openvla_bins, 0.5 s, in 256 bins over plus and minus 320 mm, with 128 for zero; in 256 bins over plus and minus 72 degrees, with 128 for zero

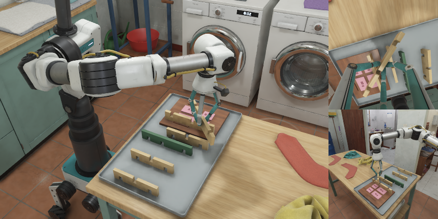R 131 44 1156, -3 79 61, -97 14 -22, 8, tips 0 -16 200, 7 5 199, -5 4 200. Base. Camera 857, -4 -78 -62

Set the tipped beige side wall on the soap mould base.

132 110 150 133 202 190 0 128 128 128 128 128 128 128 128 128 128 128 128
